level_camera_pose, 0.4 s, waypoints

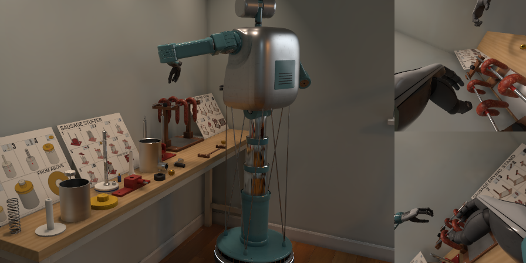R 169 218 2476, -78 -1 -62, -62 13 77, 38, tips 15 20 124, 21 74 125, 4 73 125. L -148 171 2378, -28 94 21, -43 8 -90, 43, tips 14 -18 125, 21 -75 126, 4 -75 125. Base. Camera 1376, 0 20 98, 100 0 0
R542555869422499438438513577038t500500500i500500500m500500500 L463543845472594521457508410043t500500500i500500500m500500500 B500500500

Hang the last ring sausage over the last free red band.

done
